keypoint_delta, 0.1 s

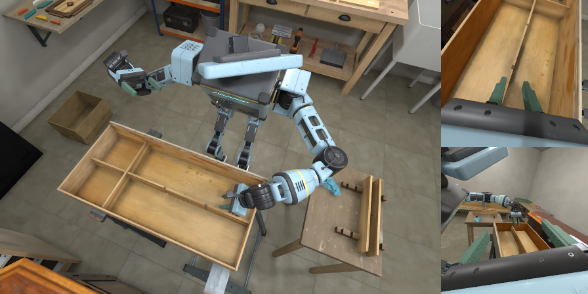R -279 657 648, 73 7 -68, -59 -43 -68, 110. L 30 899 275, -61 77 16, 27 2 96, 34. Base. Camera 1093, 2 86 51, 100 -2 0

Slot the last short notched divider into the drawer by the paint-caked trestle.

R501499500 L556500509486499481499498478 B500500500
